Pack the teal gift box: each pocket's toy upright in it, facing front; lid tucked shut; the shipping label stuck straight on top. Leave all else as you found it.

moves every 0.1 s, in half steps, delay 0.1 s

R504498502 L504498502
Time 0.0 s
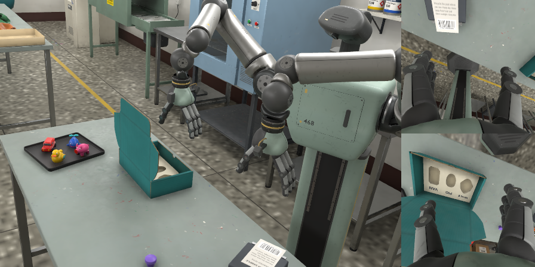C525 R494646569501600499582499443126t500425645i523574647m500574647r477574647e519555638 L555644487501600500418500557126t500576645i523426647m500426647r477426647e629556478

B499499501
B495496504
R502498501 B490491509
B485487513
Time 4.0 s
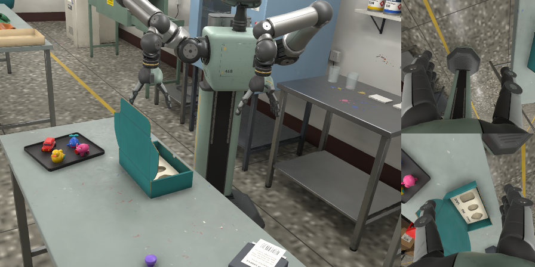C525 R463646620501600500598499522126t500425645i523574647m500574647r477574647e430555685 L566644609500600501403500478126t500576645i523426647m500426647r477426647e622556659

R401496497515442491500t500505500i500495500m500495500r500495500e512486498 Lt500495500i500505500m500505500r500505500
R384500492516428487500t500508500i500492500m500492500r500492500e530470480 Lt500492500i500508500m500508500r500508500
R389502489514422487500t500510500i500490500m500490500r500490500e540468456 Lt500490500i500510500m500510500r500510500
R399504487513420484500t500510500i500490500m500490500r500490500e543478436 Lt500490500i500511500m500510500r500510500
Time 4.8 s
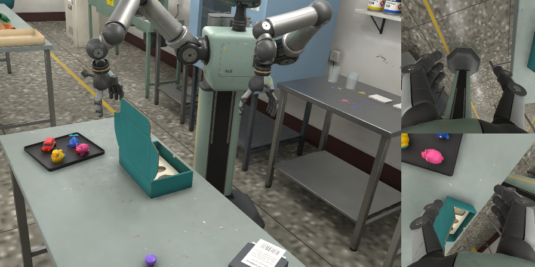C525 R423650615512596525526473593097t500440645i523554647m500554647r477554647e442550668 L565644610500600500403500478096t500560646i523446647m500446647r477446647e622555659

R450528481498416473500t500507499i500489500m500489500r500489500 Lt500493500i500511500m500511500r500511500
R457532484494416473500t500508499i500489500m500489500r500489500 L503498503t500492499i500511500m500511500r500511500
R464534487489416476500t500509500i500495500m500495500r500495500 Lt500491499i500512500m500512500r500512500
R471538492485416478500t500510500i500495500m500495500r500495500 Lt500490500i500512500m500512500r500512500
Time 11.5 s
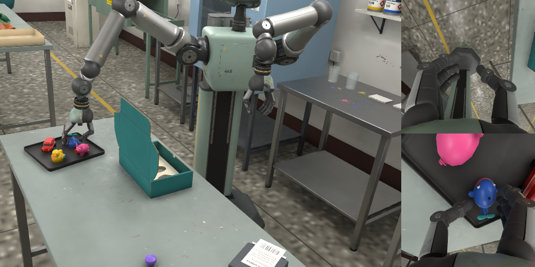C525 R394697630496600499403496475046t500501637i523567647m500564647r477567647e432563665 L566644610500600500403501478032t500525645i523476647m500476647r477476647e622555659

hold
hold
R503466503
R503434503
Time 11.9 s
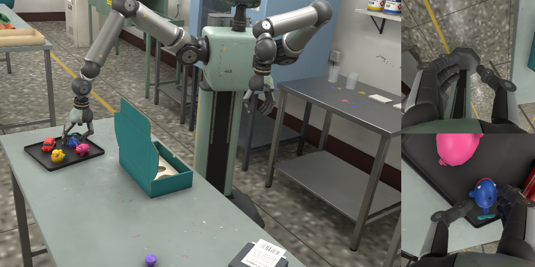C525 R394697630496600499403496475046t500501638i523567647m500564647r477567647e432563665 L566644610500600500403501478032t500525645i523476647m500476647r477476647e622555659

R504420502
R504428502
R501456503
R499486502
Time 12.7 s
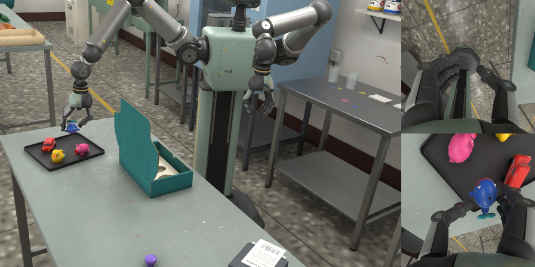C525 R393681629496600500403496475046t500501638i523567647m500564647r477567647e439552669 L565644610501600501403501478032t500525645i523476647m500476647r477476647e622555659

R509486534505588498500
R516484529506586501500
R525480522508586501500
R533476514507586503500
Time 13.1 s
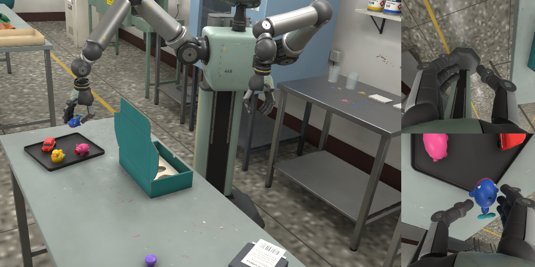C525 R395678636500600506407497535046t500501638i523567647m500564647r477567647e436552675 L566643610500600500403501478032t500525645i523476647m500476647r477476647e622555659

R544474510507588505500
R552474505508588506500e482504532
R560472497508588506500e478510530
R565470491508588508500e486510522
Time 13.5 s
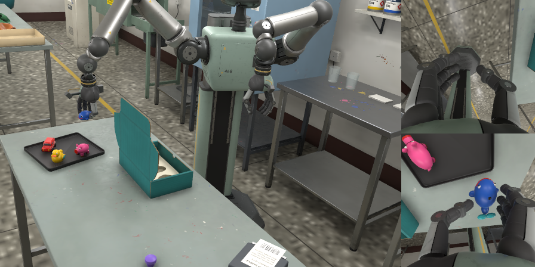C525 R404673638503599512448491585046t500501638i523567647m500564647r477567647e435551682 L566644610500600501403501478032t500525645i523476647m500476647r477476647e622555659

R574470486509588510500e480518517
R579470479509586510500e478520510
R584470473506586511500e487516494
R589470464506588511500e492514483
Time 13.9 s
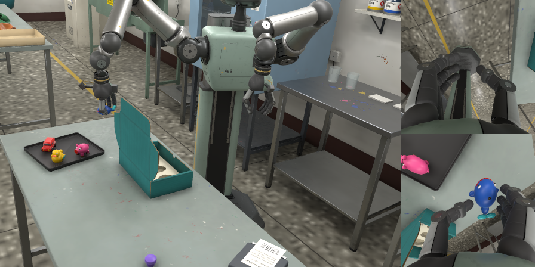C525 R420666634505599516512483598046t500501638i523567647m500564647r477567647e431554687 L566643610500600500403501478032t500525645i523476647m500476647r477476647e622555659

R592472457503586512500e493516471
R595478451503586512500e496518459
R595482445503586512500e501518448
R596486439501584513500e507516438
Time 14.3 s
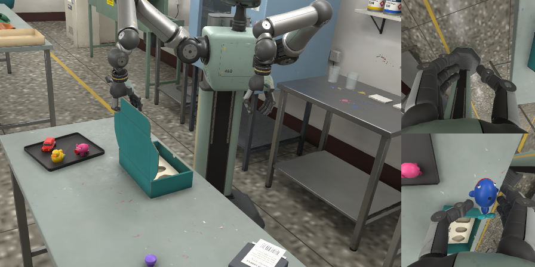C525 R440660625506598516571484568046t500501638i523567647m500564647r477567647e430557682 L566644610500600500403501478032t500525645i523476647m500476647r477476647e622555659

R595492432499584513500e515514430
R591498426497582512500e526512424
R585506419495580511500e537510420
R577514416493576510500e543510420
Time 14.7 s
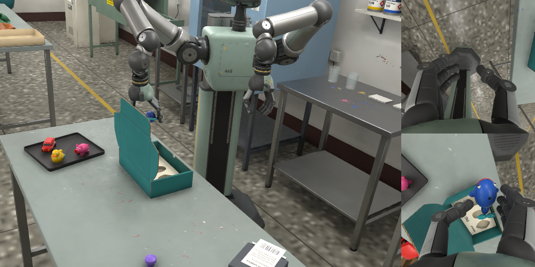C525 R460659609505599513599493512046t500501638i523567647m500564647r477567647e433559667 L566644610501600500403501478032t500525645i523476647m500476647r477476647e622555659

R568522412492574508500e545514419
R562532407491574507500
R550540404489570506500
R541548404489568504500
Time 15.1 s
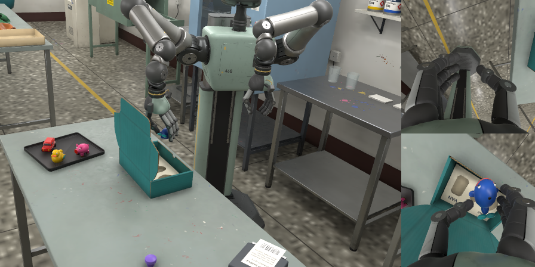C525 R475664590504600507590500456046t500501638i523567647m500564647r477567647e444562649 L566643610500600500403501478032t500525645i523476647m500476647r477476647e622555659

R532554405488566503500
R525556411488558503500
R513534445492534503500
R503508482496512500500
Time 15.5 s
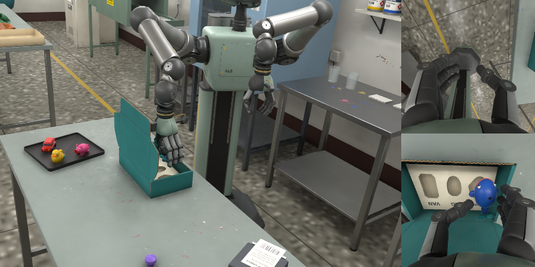C525 R482676569502600500558499419046t500501638i523567647m500564647r477567647e455571634 L566644610500600500403501478032t500525645i523476647m500476647r477476647e622555659

hold
hold
hold
hold
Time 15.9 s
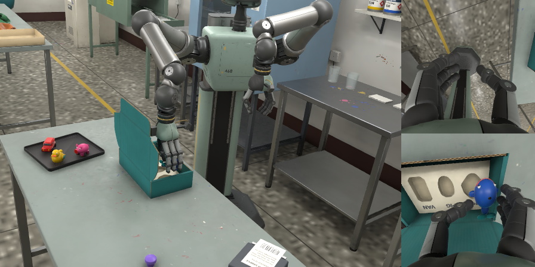C525 R482677566502600498554497416046t500501638i523567647m500564647r477567647e456573632 L566643610500600500403501478032t500525645i523476647m500476647r477476647e622555659

hold
R502498501
hold
hold
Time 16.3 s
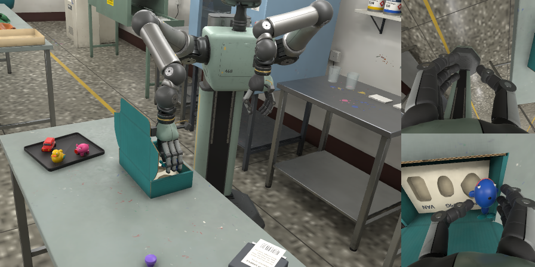C525 R482677566502600498554497416046t500501638i523567647m500564647r477567647e456573632 L566644610500600501403501478032t500525645i523476647m500476647r477476647e622555659

hold
R490504513494502498500
R481514524490504493500
R483526525490502493500
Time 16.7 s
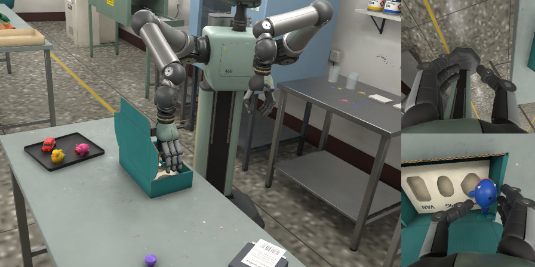C525 R482678567502600496554496416046t500501638i523567647m500564647r477567647e453573633 L566644610500600501403500478032t500525645i523476647m500476647r477476647e622555659

R490536518493502497500
R498546510
R501550503498500499500
R502540501
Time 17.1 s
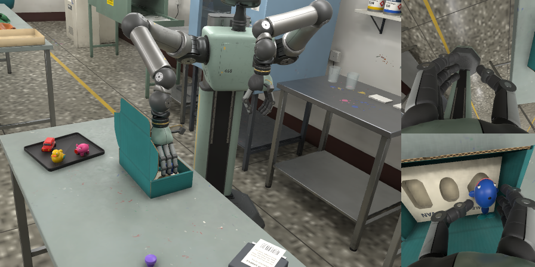C525 R479686570505599491552489415046t500501638i523567647m500564647r477567647e446577636 L565643610501600500403501478032t500525645i523476647m500476647r477476647e622555659

R501526503
R500510504
hold
hold
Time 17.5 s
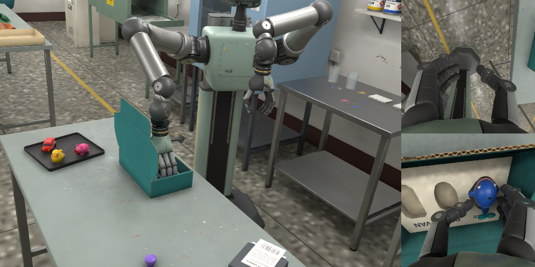C525 R479693570506599490552489415046t500501638i523567647m500564647r477567647e446581635 L566644610500600501403501478032t500525645i523476647m500476647r477476647e622555659

hold
hold
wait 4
Rt500494504m500501500
Rt500492505
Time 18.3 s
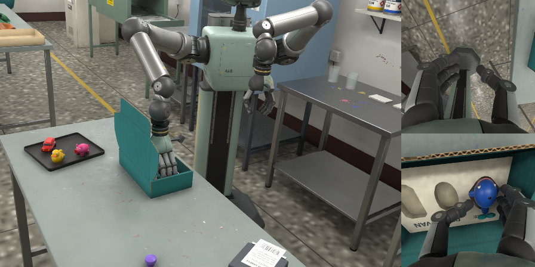C525 R479693570506599490552489415046t500501638i523567647m500564647r477567647e446581635 L566644610500600500403501478032t500525645i523476647m500476647r477476647e622555659

Rt500490505m500500501
Rt500495502m500501500
Rt500499501m500502500
Rt500502500
Rt500505499m500501500
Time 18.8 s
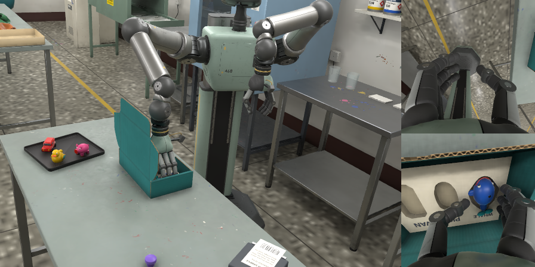C525 R479692570506599490552489415054t500495642i523567647m500566647r477567647e446580635 L566644610500600500403501478032t500525645i523476647m500476647r477476647e622555659

Rt500506498
R501498503
Rt500500501
Rt500497501
Rt500496502m500501500
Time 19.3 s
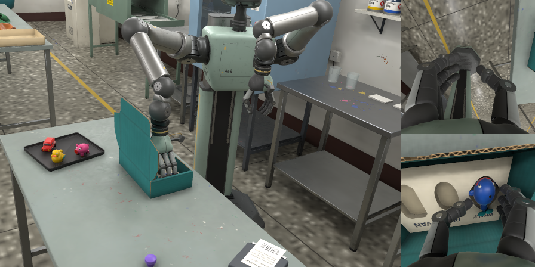C525 R479692570506599490552489415050t500499641i523567647m500567647r477567647e446581635 L566644610500600501403501478032t500525645i523476647m500476647r477476647e622555659

R501490503t500482504i500498500m500499500r500498500
R501458503t500471504i500495500m500495500r500495500
R499428506500498500500i500491500m500491500r500491500
R491424531502486501500t500482501i500490500m500490500r500490500
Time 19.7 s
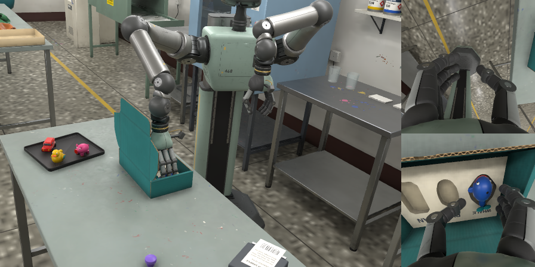C525 R479687570506599490552488415065t500482645i523564647m500564647r477564647e445579636 L566644610500600501403501478032t500525645i523476647m500476647r477476647e622555659

R477438558503474503500i500489500m500489500r500489500
R462454584503462503500i500489500m500489500r500489500
R450466601503452503500i500488500m500489500r500488500
R442472606505446504500i500488500m500489500r500488500
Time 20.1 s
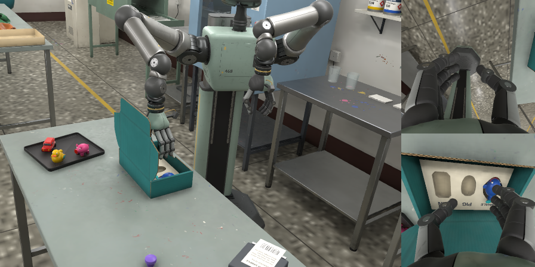C525 R473675584506600492570490430064t500469645i523551647m500551647r477551647e437572648 L566644610500600501403500478032t500525645i523476647m500476647r477476647e622555659

R436472603505446504500i500488500m500489500r500488500
R439474591505452504500i500488500m500488500r500488500
R443478578505456504500i500488500m500488500r500488500e463512571
R438478574505454504500t500501500i500499500m500500499r500499500e489470571
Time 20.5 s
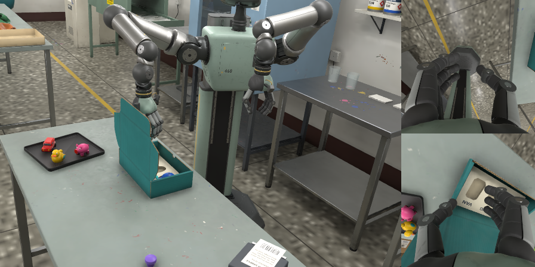C525 R460669605506600496592493462052t500469645i523537647m500538647r477537647e423575668 L565643610500600501403501478032t500525645i523476647m500476647r477476647e622555659

R428476576504452502500t500504499i500500499m500500499r500500499e505442580
R419472578504450502500t500499500i500498500m500498500r500498500e509444586
R412474578504446502500t500499500i500495500m500495500r500495500e512456579
R407476575504442502500e512466573
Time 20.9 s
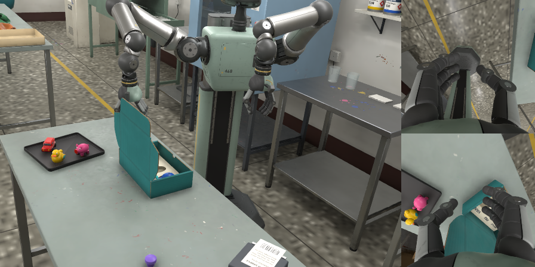C525 R444665621506600500600494499048t500470645i523534646m500535646r477534646e421567687 L566644610500600501403500478032t500525645i523476647m500476647r477476647e622555659

R400476570503440499500i500501500m500500501r500501500e514470565
R399478568503438499500i500498500m500497500r500498500
R398478561503438499500i500499500r500499500
R396480555503436499500
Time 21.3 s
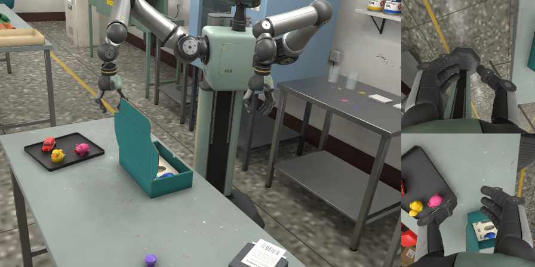C525 R422661636506600504590493543046t500469645i523532646m500532647r477532646e425559702 L565643610500600501403501478032t500525645i523476647m500476647r477476647e622555659

R390482549501432498500
R390484542499430497500
R386486538499426497500
R385490529499422497500
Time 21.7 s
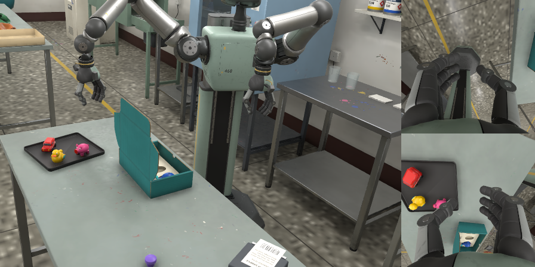C525 R397657646506600506557491582044t500469645i523531646m500530647r477531646e430553703 L566644610500600500403500478032t500525645i523476647m500476647r477476647e622555659

R385494518498416499500
R389498509496412498500
R397506497497410497500
R409514483497410497500
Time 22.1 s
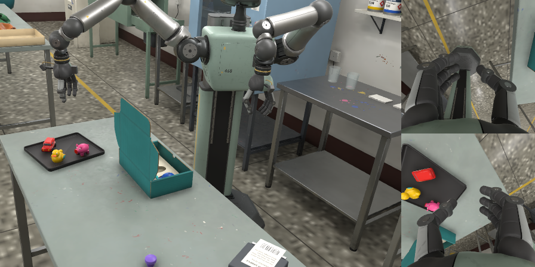C525 R372657649504600507497493600044t500469645i523530646m500530647r477531646e430554690 L566644610500600500403500478032t500525645i523476647m500476647r477476647e622555659

R422522469494408498500
R440530457494408498500
R462538442494408498500
R482546429494408498500
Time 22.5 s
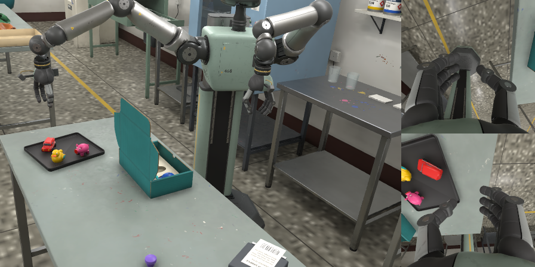C525 R355663641503600506434497575044t500469645i523530646m500530647r477531646e426564675 L566644610500600500403501478032t500525645i523476647m500476647r477476647e622555659

R503554421494412499500
R524560414492416499500
R541564409492422499500
R545556419494436499500
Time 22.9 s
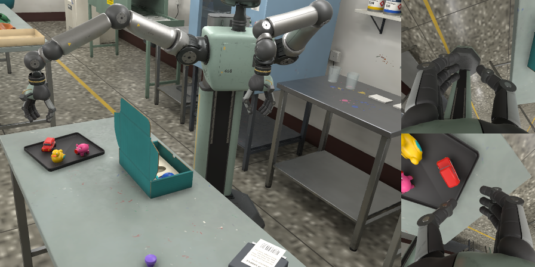C525 R356675623502600503402501519044t500469645i523530646m500530647r477531646e426574663 L566644610500600500403501478032t500525645i523476647m500476647r477476647e622555659

R530532454496464500500
hold
hold
hold
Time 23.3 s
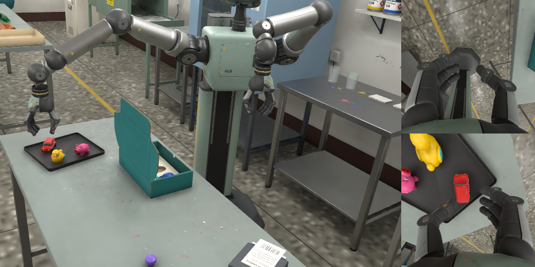C525 R361681615501600501400501496044t500469645i523530646m500530647r477531646e427577657 L566644610500600501403501478032t500525645i523476647m500476647r477476647e622555659

R504498502500500500500
Rt500495500i500497500m500498500r500497500
Rt500491501i500498501m500498501r500498501
Rt500491501i500498501m500498501r500498501
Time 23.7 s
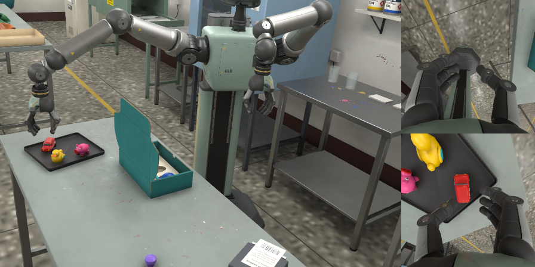C525 R361681615501600501400501496045t500467645i523529646m500530647r477529646e427577657 L566644610500600501403501478032t500525645i523476647m500476647r477476647e622555659

R500496504t500491501i500498501m500498501r500498501
Rt500492500i500497501m500498501r500497501
Rt500493499m500497500
Rt500494499i500496500m500497500r500496500
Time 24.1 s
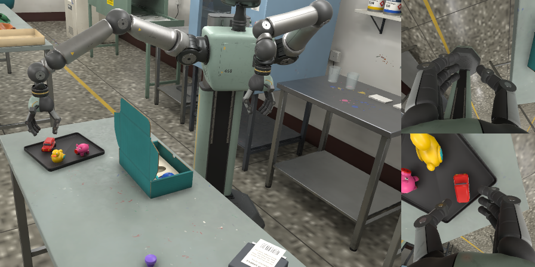C525 R361681615501600501400501496053t500458646i523527648m500528648r477527648e427577657 L566644610500600500403501478032t500525645i523476647m500476647r477476647e622555659

Rt500494499i500496500m500496500r500496500
Ri500496499r500496499
Ri500496499m500497500r500496499
Ri500496500m500496500r500496500
Rm500496500
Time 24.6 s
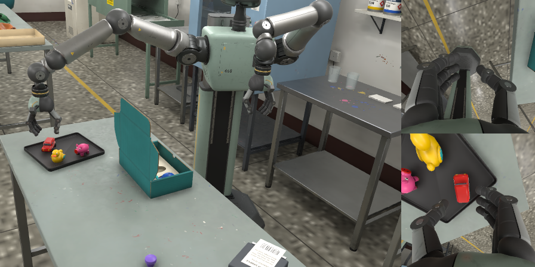C525 R361681615501600501400501496054t500452645i523522647m500523648r477522647e427577657 L566644610500600500403501478032t500525645i523476647m500476647r477476647e622555659

Ri500496500m500496500r500497500
Rm500499499
Ri500495499m500496499r500495499
Rm500496499
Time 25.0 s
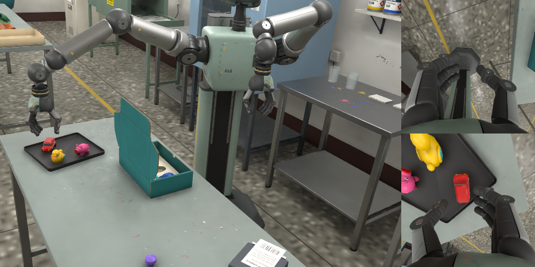C525 R361681615501600501400501496051t500451645i523518647m500519647r477519647e427577657 L566644610500600500403501478032t500525645i523476647m500476647r477476647e622555659

Rm500497500
Rm500497500
Rm500497500
Rm500497500
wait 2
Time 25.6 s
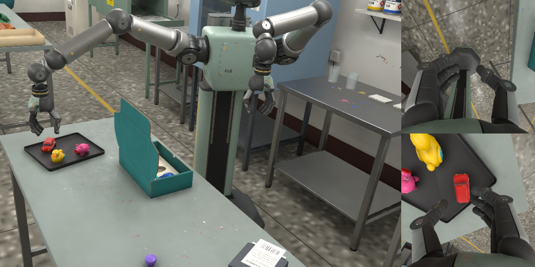C525 R361681615501600501400501496045t500451645i523515647m500513647r477515647e427577657 L566644610500600500403501478032t500525645i523476647m500476647r477476647e622555659

hold
R503524499499502502500
R502552494497504501500
R502556496
R502540501
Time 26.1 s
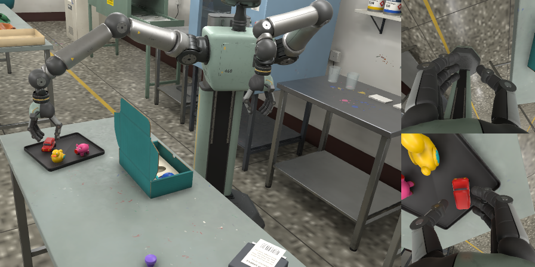C525 R361689614501600500400501498045t500451645i523515647m500513647r477515647e426581656 L566644610500600500403500478032t500525645i523476647m500476647r477476647e622555659

R503520503
hold
hold
hold
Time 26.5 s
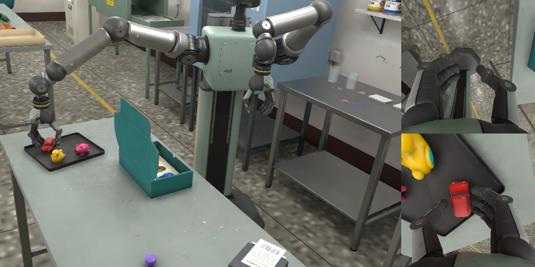C525 R361693614501600500400501498045t500451645i523515647m500513647r477515647e425585656 L566644610500600500403501478032t500525645i523476647m500476647r477476647e622555659

Rt500511500m500494498
Rt500512500
Rm500493498
Rt500510500m500494497
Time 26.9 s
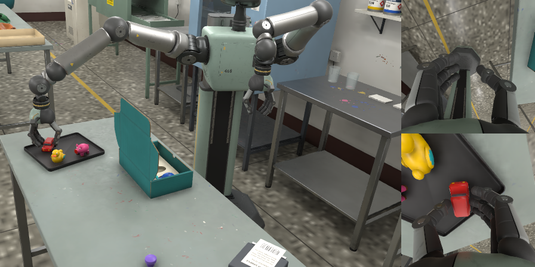C525 R361693614501600500400501498033t500459645i523515647m500509646r477515647e425585656 L566644610500600501403501478032t500525645i523476647m500476647r477476647e622555659

Rt500510499m500494497
Rt500510499
Rm500493497
Rm500492497
Rt500507499
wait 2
R501472503
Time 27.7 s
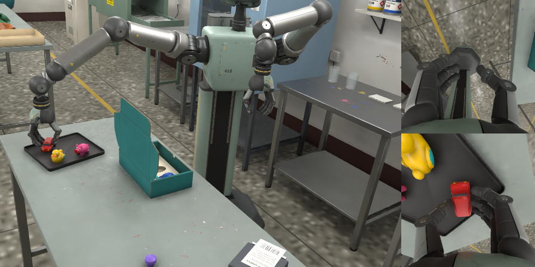C525 R361693614501600500400501498030t500463645i523515647m500510646r477515647e425585656 L566644610500600500403501478032t500525645i523476647m500476647r477476647e622555659

R503446503
R504436502
R503442503
R503464503
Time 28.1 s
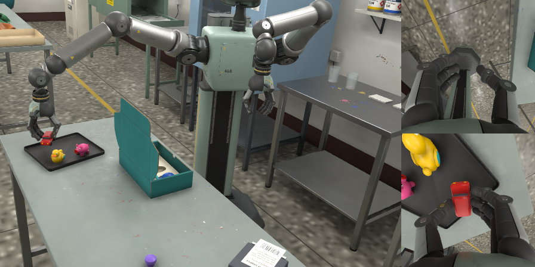C525 R361684614501600499400501498030t500463645i523515647m500510646r477515647e427579657 L566644610500600501403501478032t500525645i523476647m500476647r477476647e622555659

R501486503
hold
hold
R505476544504536500500
